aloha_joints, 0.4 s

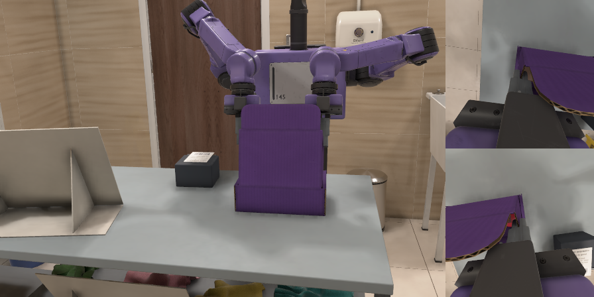R joints 142 18 34 98 -39 -57 65, 572 -135 182, 31 -1 -95, 0 -100 1, 2. L joints 113 28 72 91 -59 -88 84, 579 83 182, 30 -1 -95, -7 -100 -1, 2. Torso joints 726. Base. Camera 1769 61 493, -94 -20 -26, -19 98 -4
[1.974, 0.487, 1.259, 1.596, -1.034, -1.537, 1.463, 0.03, 2.476, 0.307, 0.596, 1.704, -0.674, -0.999, 1.126, 0.02, 0.726, 0.000, 0.000, 0.000]

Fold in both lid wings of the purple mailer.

[2.025, 0.582, 1.136, 1.968, -1.537, -1.343, 1.892, 0.05, 2.722, -0.037, 0.355, 2.060, -1.260, -0.375, 1.731, 0.05, 0.726, 0.000, 0.000, 0.001]
